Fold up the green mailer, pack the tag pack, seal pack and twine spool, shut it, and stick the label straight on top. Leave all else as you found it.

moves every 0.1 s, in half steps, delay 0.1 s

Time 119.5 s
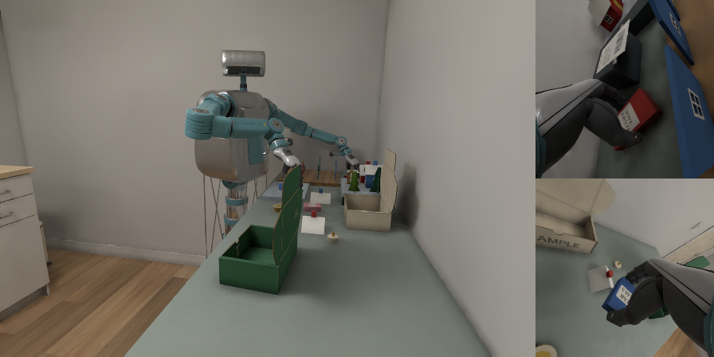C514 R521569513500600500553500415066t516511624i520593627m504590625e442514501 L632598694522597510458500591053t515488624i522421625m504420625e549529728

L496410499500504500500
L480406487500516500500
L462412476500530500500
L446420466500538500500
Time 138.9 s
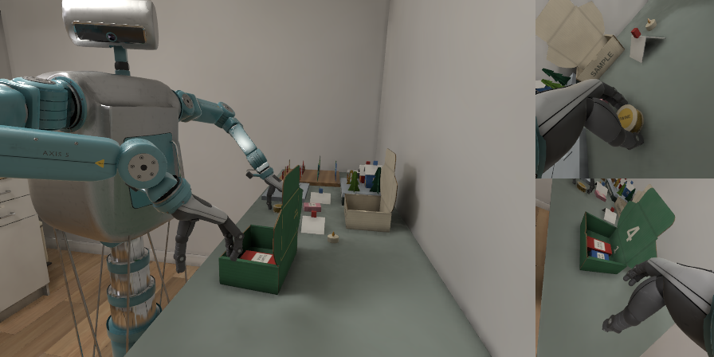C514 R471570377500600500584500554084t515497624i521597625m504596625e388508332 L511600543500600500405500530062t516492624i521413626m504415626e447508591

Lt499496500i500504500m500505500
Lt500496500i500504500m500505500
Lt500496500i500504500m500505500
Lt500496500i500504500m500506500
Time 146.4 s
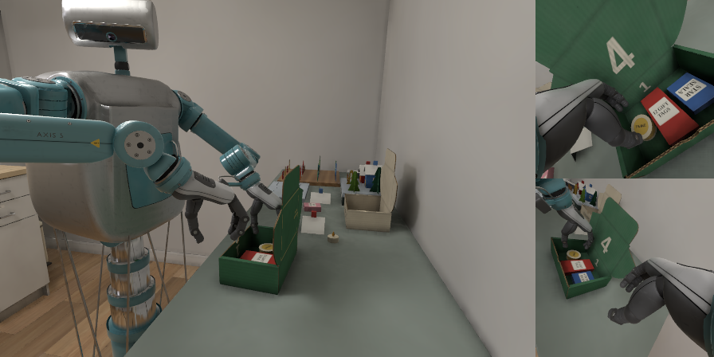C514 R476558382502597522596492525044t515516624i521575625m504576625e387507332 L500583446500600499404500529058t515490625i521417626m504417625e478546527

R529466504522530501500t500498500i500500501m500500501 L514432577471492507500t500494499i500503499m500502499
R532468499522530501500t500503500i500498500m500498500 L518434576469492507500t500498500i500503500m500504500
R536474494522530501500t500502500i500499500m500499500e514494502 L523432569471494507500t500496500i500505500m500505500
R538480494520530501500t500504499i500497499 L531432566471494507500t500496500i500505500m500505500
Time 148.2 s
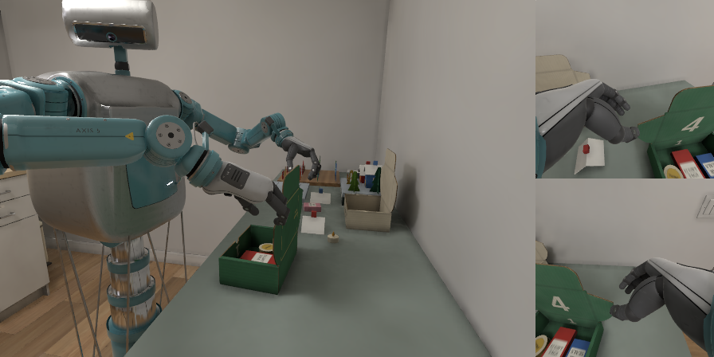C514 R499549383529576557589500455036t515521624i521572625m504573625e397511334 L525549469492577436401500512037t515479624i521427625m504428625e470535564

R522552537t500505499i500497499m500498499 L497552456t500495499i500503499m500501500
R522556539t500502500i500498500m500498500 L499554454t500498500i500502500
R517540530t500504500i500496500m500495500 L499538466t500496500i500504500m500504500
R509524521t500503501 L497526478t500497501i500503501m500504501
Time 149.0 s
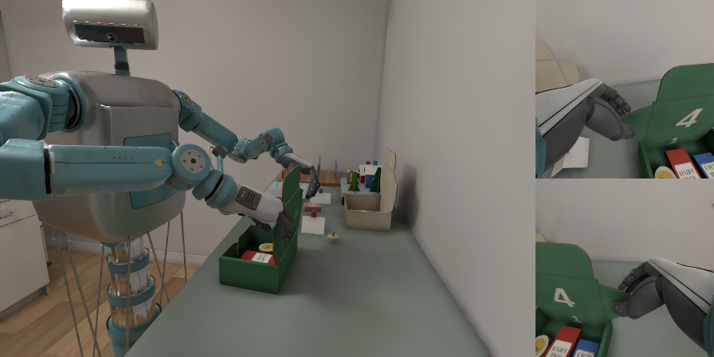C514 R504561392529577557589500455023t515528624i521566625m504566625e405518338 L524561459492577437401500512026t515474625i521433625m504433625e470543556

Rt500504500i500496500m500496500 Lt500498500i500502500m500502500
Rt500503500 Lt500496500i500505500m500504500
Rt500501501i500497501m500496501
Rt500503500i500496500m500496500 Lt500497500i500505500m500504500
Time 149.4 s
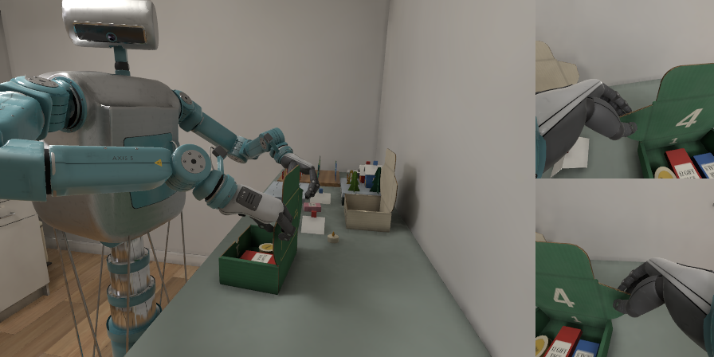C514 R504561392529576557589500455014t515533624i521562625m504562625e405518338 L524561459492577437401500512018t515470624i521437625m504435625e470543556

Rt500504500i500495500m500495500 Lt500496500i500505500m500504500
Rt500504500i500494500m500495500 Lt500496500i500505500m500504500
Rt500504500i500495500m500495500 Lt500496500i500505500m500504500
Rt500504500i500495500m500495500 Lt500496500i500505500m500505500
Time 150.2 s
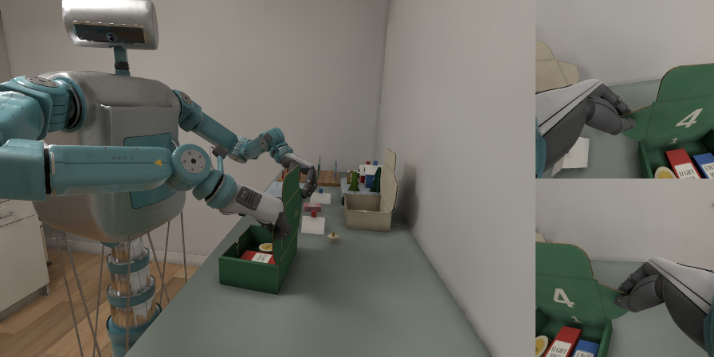C514 R504561392529576557589500455001t515538625i521553626m504555626e405518338 L524561459492577437401500512001t515462625i521447626m504445625e470543556

Ri499490495e504490499 Lt501489496i499508497m500501498
Lt501481493i499511495m500502497
Rt502516494 Lt502480492i498512494m500504497
Lt502482493
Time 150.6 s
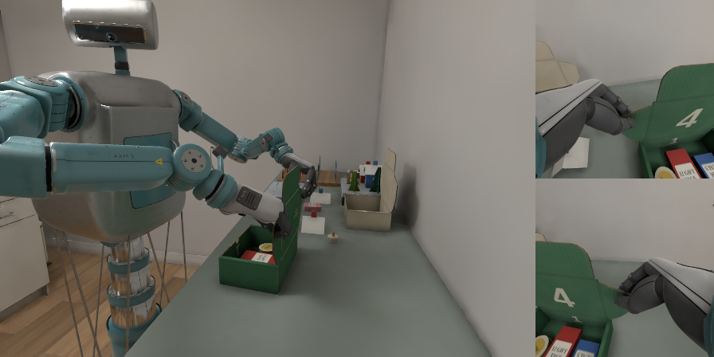C514 R504561392529577557589500455000t515540623i521552624m505554625e405517338 L524561459492577437401500512000t515462624i521449626m504446625e470543556

hold
Li500513495
hold
R498500500500502500500 L498500502500498500500
R492500501500514500500 L492500501500486500500
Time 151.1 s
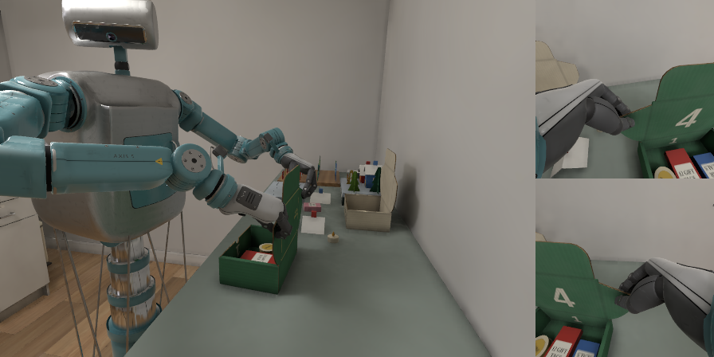C514 R504561392529577557589500455000t515540623i521552624m505554625e405517338 L524561459492577437401500512000t515461624i520449626m504446624e470543556

R485500506498530500500 L484500502500472500500
R479500509500538500500 L476500502500464500500
R478500514500538500500 L474500500500462500500
R479500520500538500500 L471500496500462500500
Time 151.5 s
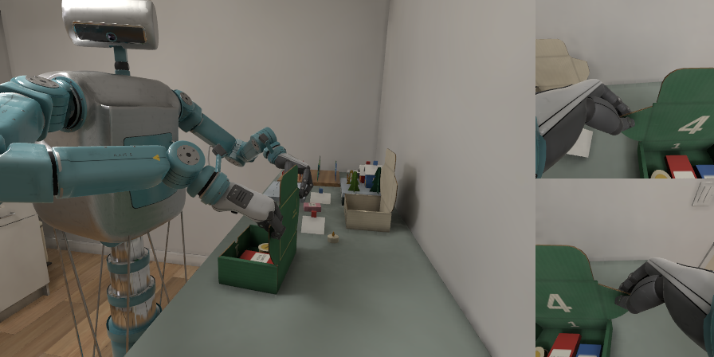C514 R501561393539577551580500440000t515540623i521552624m505555625e405521339 L522561460503577436400500495000t514461624i520449626m504445625e468547554

R479500523500538500500 L470500492500462500500e493532457
R480500529502536500500m500491496 L467500485500462500500e498530446
R486500537502536500500 L466502477498464500500m501508497
R490500542502534500500 L467502471498466500500
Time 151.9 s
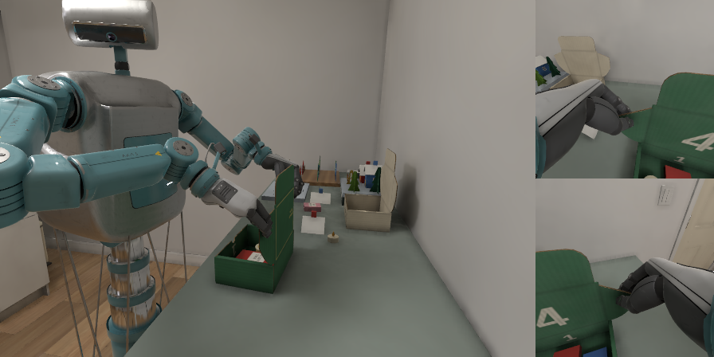C514 R497561395552577538559499419000t514541623i521552625m505556625e409527342 L517561460522577440406500466000t513460623i520449626m504444625e466553546

R493500546500530500500 L471502468500468500500t504485494i499516493
R497502543500526502500t502515494m500495498e559524551 L474502466500472500500m500504498
R498504541500522502500m500497499e552518550 L476504465500478502500
R496506537500514500500 L479508471500486502500
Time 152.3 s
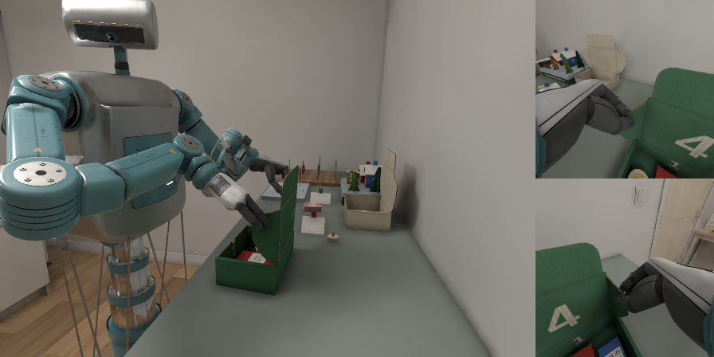C514 R496561401559576526540500408000t517540624i521556625m505551624e420533352 L512561456535576446416500446000t515460624i519447626m504448624e465559531

R491510536500504502500 L478512477m500500501
R486516528500498502500 L473518486500500502500t500484494m500501500
R478522526t498515494i499484495m500498499 L470524492
R471530525502494500500 L465532497500506498500
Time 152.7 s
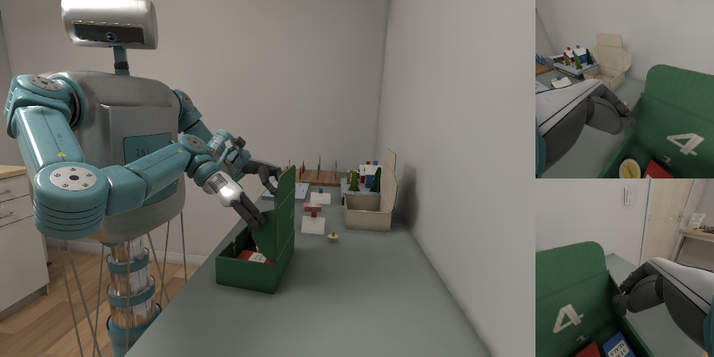C514 R493562406562576518529499404000t519540624i521558626m504551624e425536358 L507561453542576450423501437000t517461624i518445627m504449624e463560524

R471538525501494496500 L464538500499506494500e478514526
R471544521499494492500 L466544501499506494500e476514530
R474548516497492492500t496515494i500482493 L470548501497506492500t498484494e473514533
R478550514497490494500e464536502 L476550502497506492500
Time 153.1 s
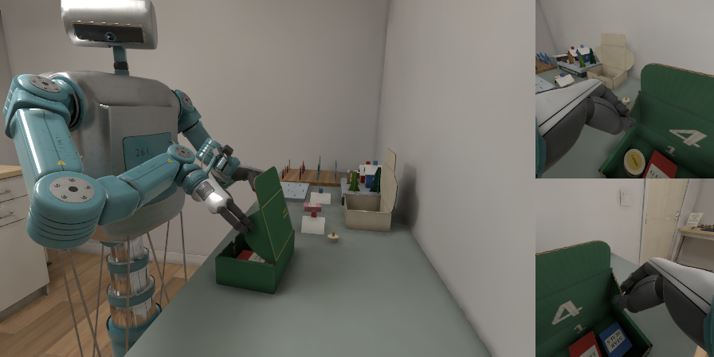C514 R487566408567572517528496404000t519540624i520559627m504551624e422541359 L501566455546573449423504437000t517461624i518445627m504450623e459563529

R481548511499490496500e454540501 L480548503499508494500
R483544509500488498500m500500499e453534499 L484546502502512498500
R489542506498486502500 L486542502502514502500t497483494
R493540507499484506500 L492538499503514506500
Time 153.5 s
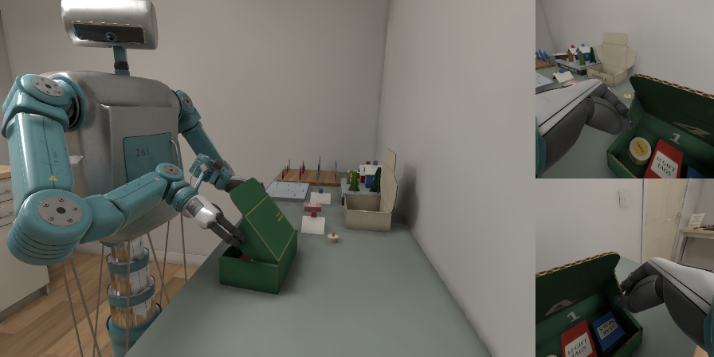C514 R482574409570569517531492405000t517539624i521558627m504551624e413548359 L496574457549569447422508439000t517462624i518445627m504450623e454565536

R497534509501486508500m500497499 L493534497503514508500
R499524508501488506500 L495524495
L497514494501508504500
hold
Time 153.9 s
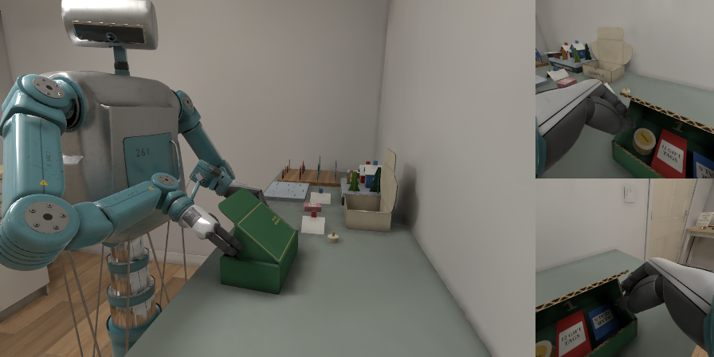C514 R480580409569570521536492407001t516538624i521558626m504550623e410549357 L495580457545570445418508443001t515463625i518445627m504450623e453565540

hold
Lt497481493
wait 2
Rt499509497i499491497m500499500 Lt498490497i502510497
Rt501500500i500499500m500499500 Lt501500500i500501500
Rt500499500i500501500m500501500 Lt500501500i499499500m500499500
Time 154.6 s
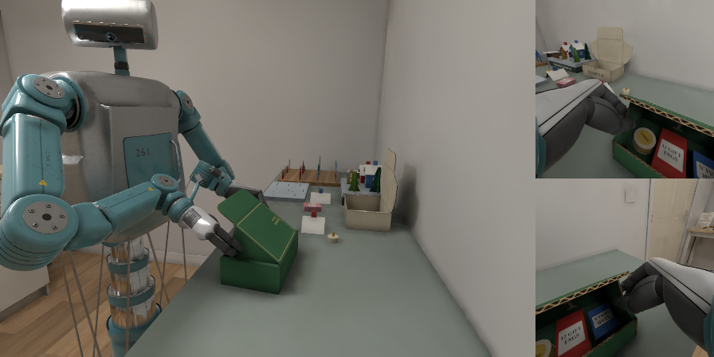C514 R480580409568570521536492407001t516538624i521558626m504550623e409549357 L495580458545570445418508443001t515464625i518444627m504450623e452565540

Rt500499500i500502500m500502500 Lt500502500i499499500m500498500
Rt499499499i500502499m500504500 Li499496500m500497500
Rt499498499i500502499m500504500 Lt499502499i500497499m500496500
Rt499491500i500507499m500511501 Lt499507499i501493498m500490501
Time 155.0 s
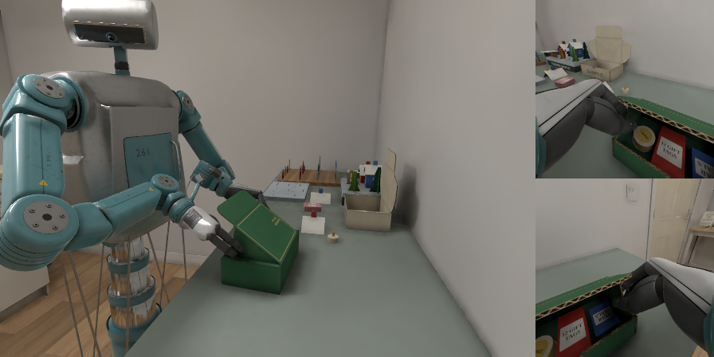C514 R480581410567570522538493408006t517536625i521561627m504552623e410549357 L495580457544571444417507444006t516467625i517443627m504448623e453565540

Rt499492501i500507499m500512502 Lt499509499i502492496m500488502
Ri500506499 Lt500505500i502486497m500490502
Rt499498500m500505501 Li502490497
Ri500499500 Lt501499500i503496500
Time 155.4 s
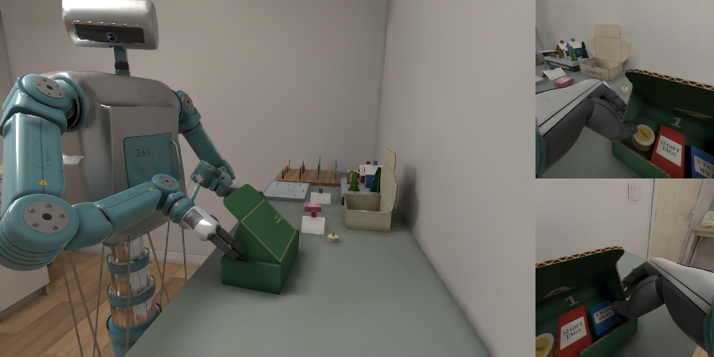C514 R481581410567571523539493408023t516528625i521568625m504564625e410549357 L495581457543571444417507445023t515474624i519433624m504437625e453565540

Ri500497500 Li502504502
Ri500496500 Lt500499500i501506502m500499500
hold
R496494499504500510500t500496500i500501500m500505500 L499494504501500508500t500504500i500499500m500495500
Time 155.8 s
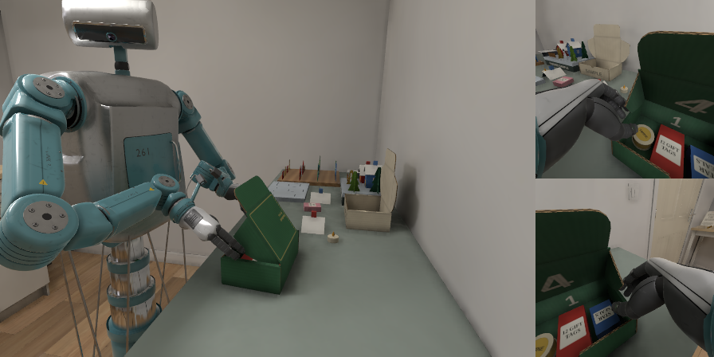C514 R481581410567571523539493408024t515528624i521568625m504565625e410549357 L495581457542571444417507445025t515473624i521430625m504435625e453565540

R487482494508500523500i499502500 L494482511506500523500
R475468484509500533500t500495500i499504500m500505500 L488468526509500533500t500506500i500496500m500494500
R462456467510500535500t500491500i500509500m500508500e496460464 L485456547512500537500t500509500i500492500m500491500e525484504
R476452461507492529500t500496500i500504500m500504500e491448455 L507458560508508527500t500508500e526470538
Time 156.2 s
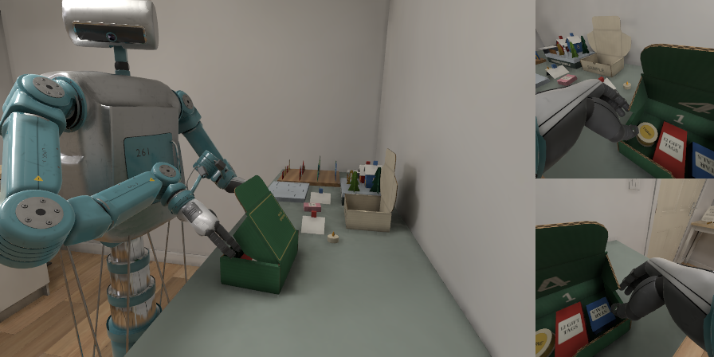C514 R477578409556579526539503408031t515524624i521569625m504570625e410546355 L493577460532578446416497445032t515477624i521429625m504430625e454564540

R511452466501476516500t500492500i501508500m500508500e487440454 L550470563500522514500e520452586
R534450470497464507500t500489500i500510500m500511500 L585480551494532503500e516438603
R533446468496460503500t500484500i500515500m500515500 L602486531490536500500e519438582
R520438473496460503500t500486500i500514500m500513500 L605490500490536500500e525452543
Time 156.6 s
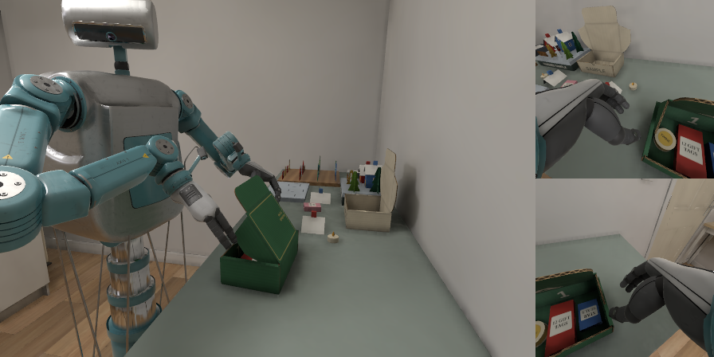C514 R477567402540585535552510415049t515515625i521579626m504579625e407534345 L501571471514582445411487457046t515484624i521423625m504422625e459555554

R510432484498462502500 L603498470490536500500e532470499
R510434500498462502500m500504500 L595508445490536500500e539486467
R519442515496460503500i500501500 L584516426488534498500e544496444
R533450527496460503500 L567522412488534498500
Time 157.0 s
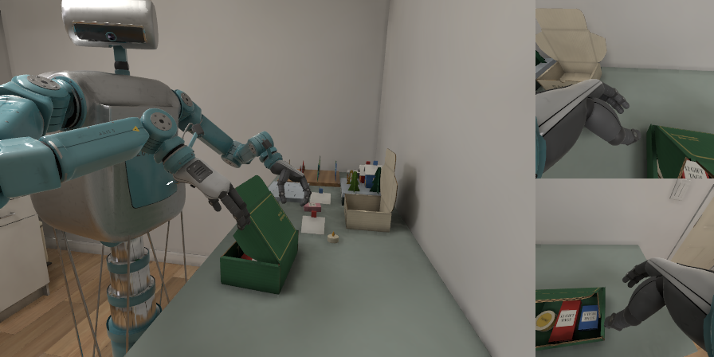C514 R479555398529586542571510430075t515502625i521592626m504592625e403522338 L520570468500579438403485480047t515484624i521422625m504422625e466547556

R546458533498462502500 L552530403490536500500
R550468537498462502500 L536536397492536499500
R549476543496460501500 L524540395489536498500
R548482549496460501500 L510548395489536498500
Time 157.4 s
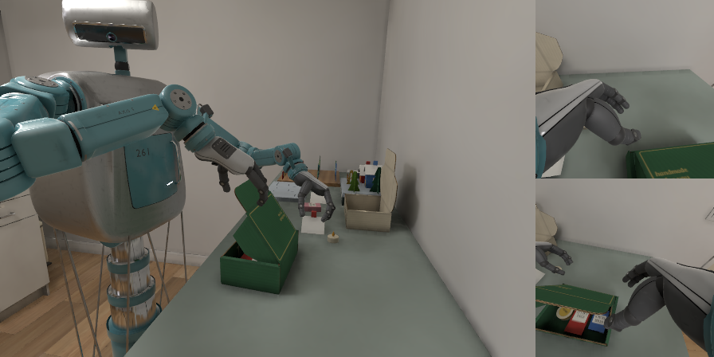C514 R488545405512588546589511457076t515501625i521593626m504592625e412518340 L533575447481573434402484511047t515484624i521422625m504422625e475547540

R547488553496462503500 L498556397492536499500
R545494556496462503500 L488558413492536499500
R542500558498462502500 L486552437492534499500
R538506561498460500500 L488538465492526499500
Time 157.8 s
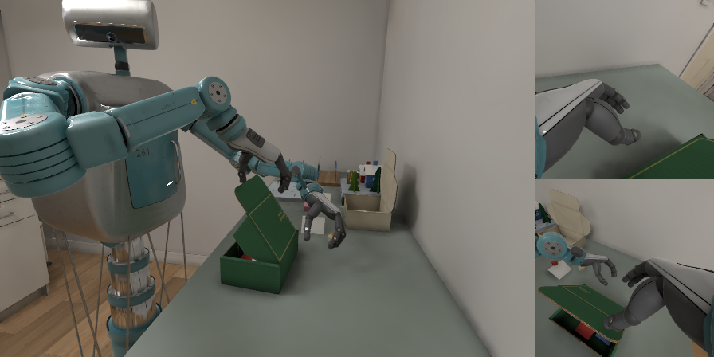C514 R497542416497589545598512484076t515501625i521593626m504592625e425516348 L533585427464568436408486537047t515484624i521422625m504422625e478546520

R534512563496460501500 L494516485496514499500
R527512556496466501500
R519512544498474500500e532496535 L498502498
R510510527500484500500
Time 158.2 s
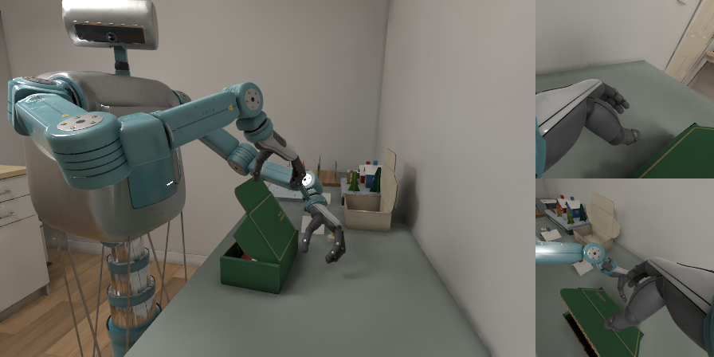C514 R504544429483590540598513512076t515501625i521593626m504592625e436517358 L531589422456566438413488549047t515484624i521422625m504422625e478545511

R504504512500494500500
hold
hold
hold
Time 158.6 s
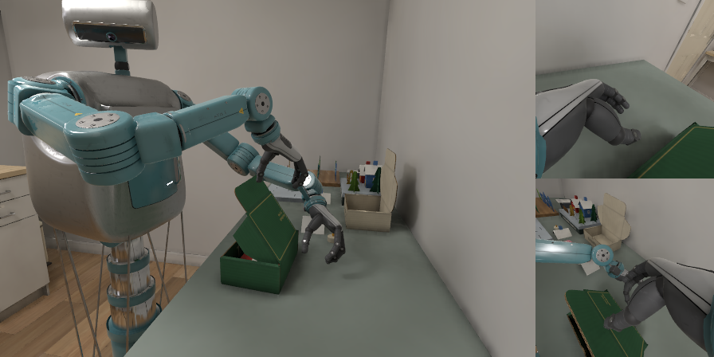C514 R506545433480590539597513519076t515501625i521593626m504592625e439516361 L531590422457566439413488549047t515484624i521422625m504422625e478545511

hold
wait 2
R475520510500498500500
R452538520
R446544519
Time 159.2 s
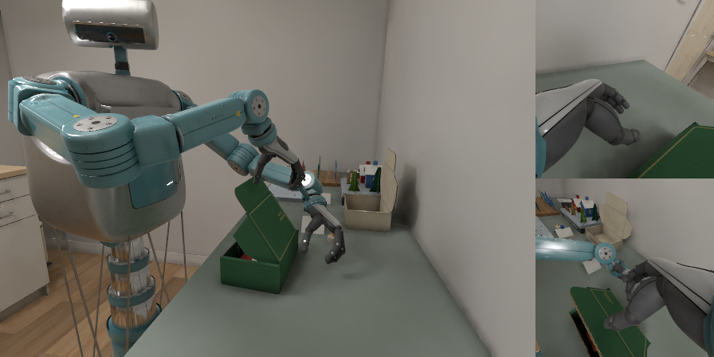C514 R502548434480590539597513520076t515501625i521593626m504592625e438517361 L531590422457566439413488549047t515484624i521422625m504422625e478545511

R452540514
R455544513500500498500
R457548513499500496500
R459552510499500494500
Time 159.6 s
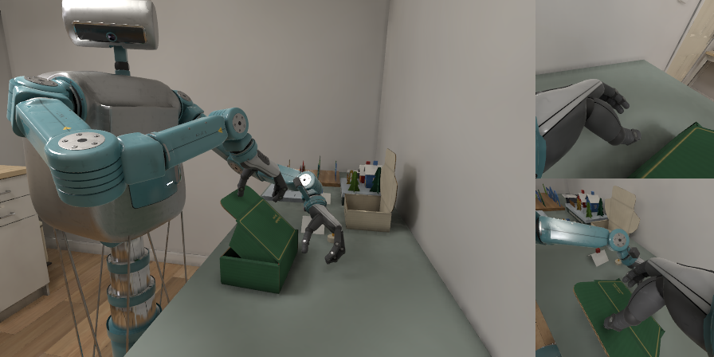C514 R492557437481590538597512519076t515501625i521593626m504592625e433523358 L531590422457566439413488549047t515484624i521422625m504422625e478545511

R463554510499500492500t500499500i500501500
R467556509499498492500t500504500i500498500m500499500
R471558509499498492500t500507501i500496501m500497500
R477560508499500492500t500508501i500495501e475530498
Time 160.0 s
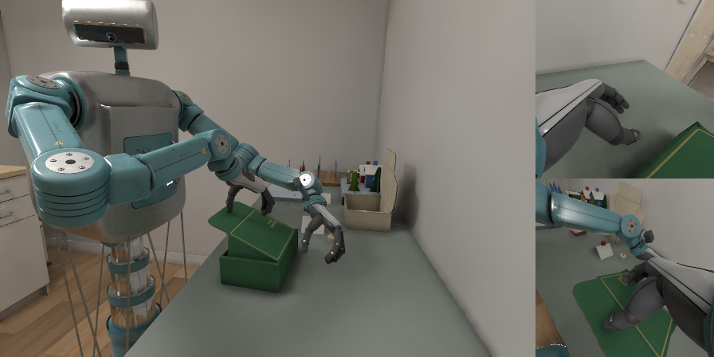C514 R485568439486592537598507520075t515502625i521592626m504592625e427530356 L531590422457566439413488549047t515484624i521422625m504422625e478545511

R481560505499500492500t500497500i500502500m500502500e478530499
R486560504499502496500t500493499m500503500e480530503
R492554503500502500500t500491499i500504499
R496532501500502502500
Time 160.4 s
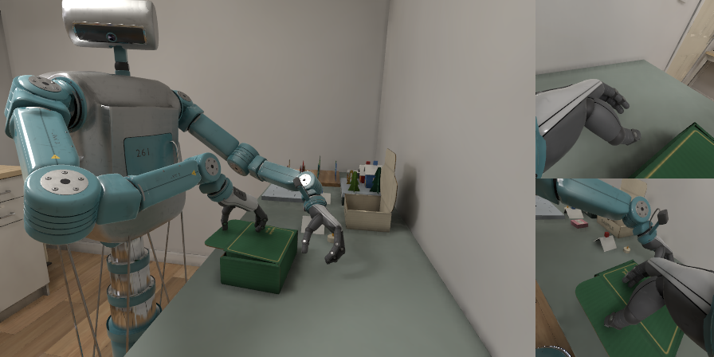C514 R481581440490592537598503519075t515502625i521592626m504592625e423537356 L531590422457566439413488549047t515484624i521422625m504422625e478545511

R498514500t500499500
Rt500501500
Rt500502500m499502501
hold
hold
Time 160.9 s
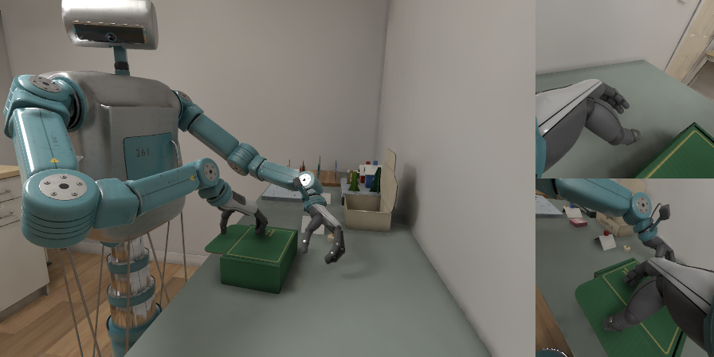C514 R481582440491592537598502518078t515500625i521593625m505592624e421539356 L531590422457566439413488548047t515484624i521422625m504422625e478545511

Rm499503502
hold
Rm498503502
hold
R498514500498500502500m498504502 L498500502
R492518499494500491500m498505502 L487500506
R488524498493502481500t500498500i500502500m498507501 L473502510500498500500
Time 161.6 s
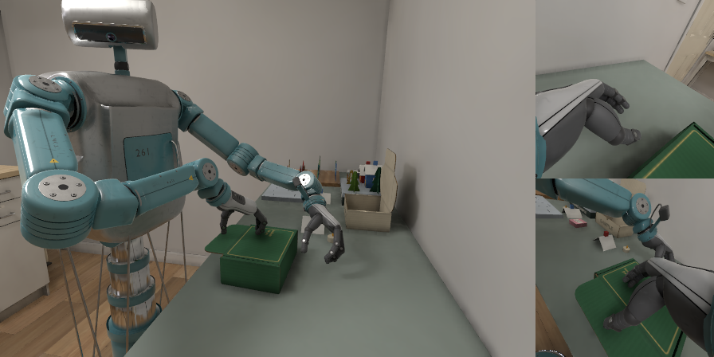C514 R481582441494593537598500518077t515500624i521593625m504592625e421539356 L530590422457566439413488548047t515484624i521422625m504422625e478545512

R488524500493502479500m498508501 L473500510
R492524499493502481500 L483500507
R496524499493502483500t499497500 L494500501
R496524499491504481500t499494500i500503500m499507500 L498502500
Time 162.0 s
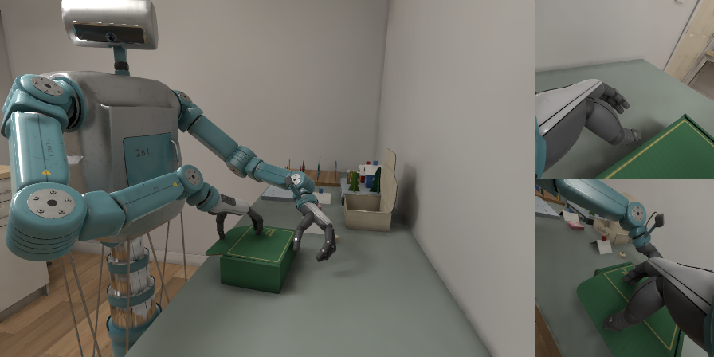C514 R480584441511594532597483518081t516500625i521595625m504598626e415544356 L526590424457566438413488548047t515484624i521422625m504422625e476549518

R496524501491504479500t499493500
R496524501491504479500t498494499i500503500m499504499
R498522498493506479500t498499499i499500500m500504499
R496520499492506477500t498503500i500498500m500501500e472526513
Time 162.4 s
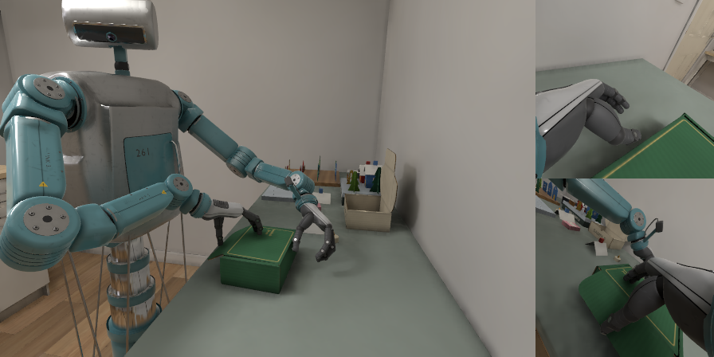C514 R479587441527593526593468517093t516494625i521599625m503604625e410550358 L525590424457566438413488548047t515484624i521422625m504422625e476549518

R496518501492506477500t499501500i500499500m500499500
R498518500493506479500t499498500i500502500m500497500
R498520500493506479500t500496500i500504500m500497500
R498520500493506481500t500496499i500501500
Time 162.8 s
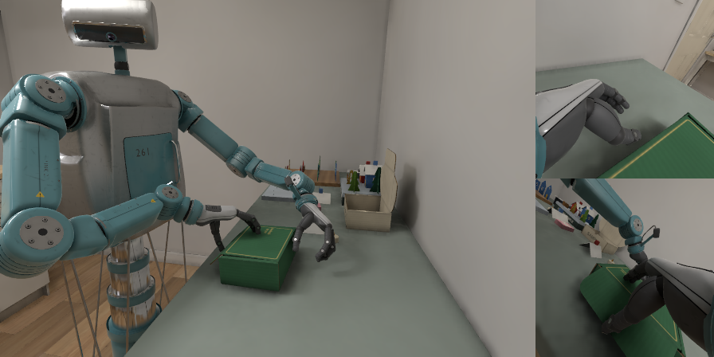C514 R479589441542588520588454515093t515494625i521600625m504605625e404556361 L525590424457566438413488548047t515484624i521422625m504422625e476549518

R500514500494504485500t499498500i500503500
R502506498496502488500t499499500i500502500m501498501
R508494497497502494500t499500500
R515480494500502498500t499500500
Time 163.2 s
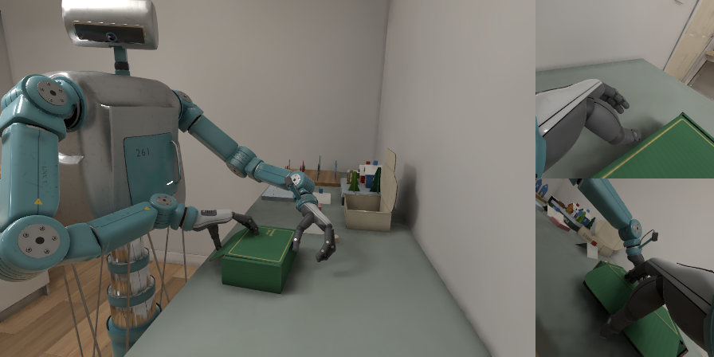C514 R478591441551585516583447515096t516490624i521604625m504605625e400559364 L525590424457566438413488548047t515484624i521422625m504422625e476549518

R519472493i500499500
R521470493500500502500t499501500
R527470492503500506500t499506502i500498501m500499500
R535470488504500510500t499510503i500499501e540472486 Lt500505500
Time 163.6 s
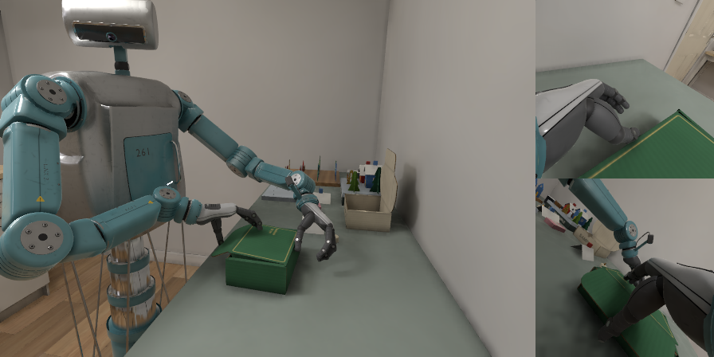C514 R482586440550585516584448514096t517484622i521600626m504603626e402558363 L526589424457566438413488548043t515480624i521422625m504422625e476549518

R541470488504498515500t498508503i500502500 Lt501507500
R544472485505496517500t498504502m500498500 Lt501509500
R543476487507494517500i500500499m500496500 Lt501510500
R537480488505492517500t498509503i500498501m500499500 Lt501511501
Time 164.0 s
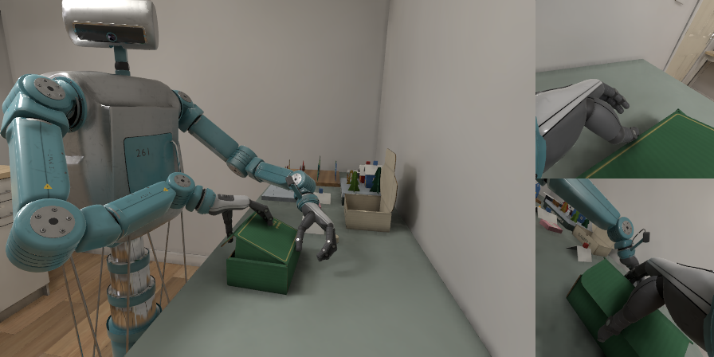C514 R489580438540589520589457514096t517485622i521602625m504601626e411552361 L526589424457566438413488548042t515480624i521422625m504422625e476548518

R531486489502488512500t498517504i500494502m500497500 Lt501510501
R525494492499486506500t498523505i500490503m500496500 Lt502510501
R513500494502488510500t498515503i500492502m500497500
R504504497505490519500i500490501m500496500
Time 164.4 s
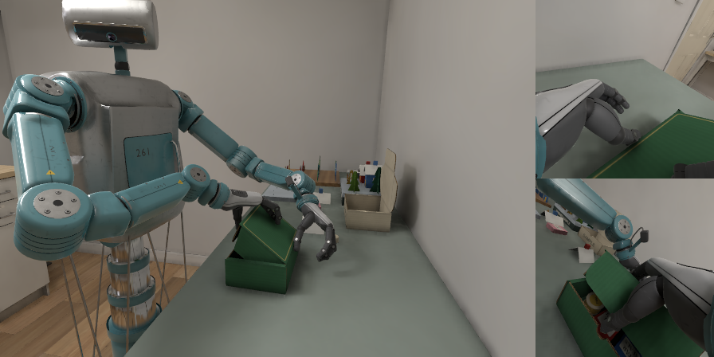C514 R494578437531592525591464521086t517497625i521599626m505597626e417545358 L526589424457566438413488548047t515484624i521422625m504422625e476549518

R496512501506492523500i500489501
R492516501504492526500i500489501
R490514502505492530500t498502500i500496500m499500500
R490510502507494533500t498500500i500504498m500501500
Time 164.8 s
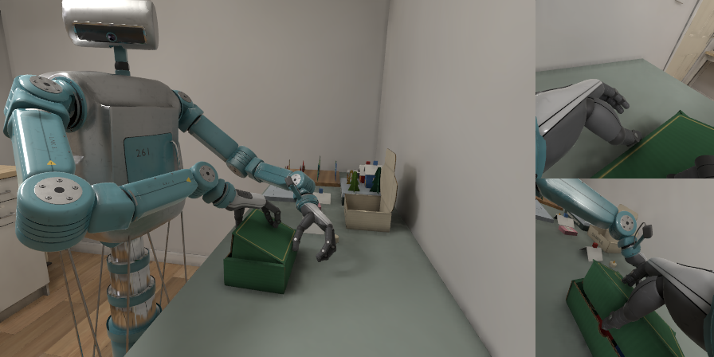C514 R492579437516594531594476524078t517499626i521590628m504595626e420540356 L526590424457566438413488548049t515487625i521422625m504422625e476549518

R492508501507498533500i500504498 Lt501504500
R494508501505500532500t499502501e525472502 Lt501502499
R494510503505502532500t500503501i500501499m500498500e525476506 Lt501501499
R494510503505502532500t500505501i500501499 Lt500500499
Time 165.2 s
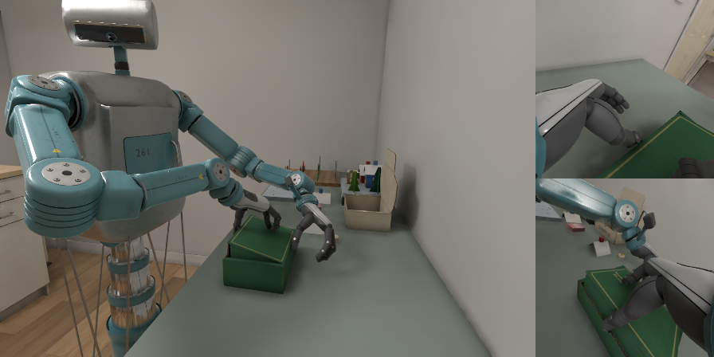C514 R490580437495593536597495524080t515499626i521591628m504598625e424534355 L525590424457566438413488548051t516489624i521422625m504422625e476549518

R496514503505500532500t500505501i500502499 Lt500498500
R500516500505498530500t500504500i500502498m500496500 Lt499496500
R500512500503498520500t500504500i500502498
Rt500504500i500500499m499496501 Lt499497500
